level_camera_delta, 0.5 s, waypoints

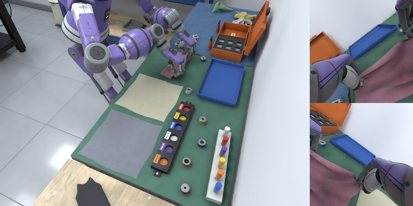R 105 671 846, 3 100 -2, 92 -4 -39, 0, tips 16 42 122, 21 56 125, 4 56 124, -12 52 122. L 179 698 1028, 2 100 0, -92 2 40, 0, tips 16 -42 122, 21 -57 125, 4 -58 125, -13 -54 122. Base. Camera 731, 0 73 68, 100 0 0

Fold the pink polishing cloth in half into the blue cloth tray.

R500490499500500499501t500505498i500496499m500499500r500500500 L501472500498500498500t501495498i500504499m500501499r500500500 B500500500
